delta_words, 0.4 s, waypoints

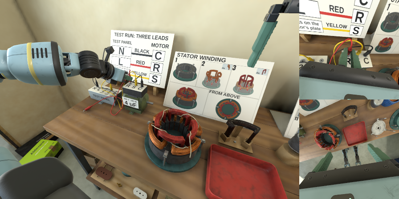R 251 74 202, 0 100 0, 87 0 -50, 110. L -104 264 542, 50 56 66, 80 -1 -60, 11. Base. Camera 435, 0 59 81, 100 0 0

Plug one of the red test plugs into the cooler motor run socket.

R right 0 L down 12 tipnear 1 tipleft 1 close 11 B500500500
